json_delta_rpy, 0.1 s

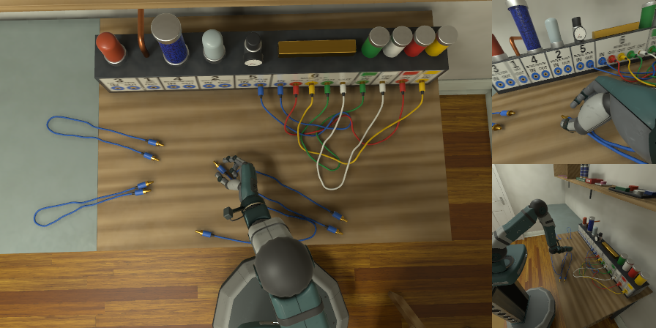R 502 318 40, 20 76 -61, 97 -25 1, 16, tips 15 25 125, 15 69 126, 6 43 74. Base. Camera 366 235 1276, 13 2 -99, 19 -98 1

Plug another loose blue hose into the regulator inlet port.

{"arm": {"position": {"x": -0.5, "y": 0.2, "z": -7.5}}}
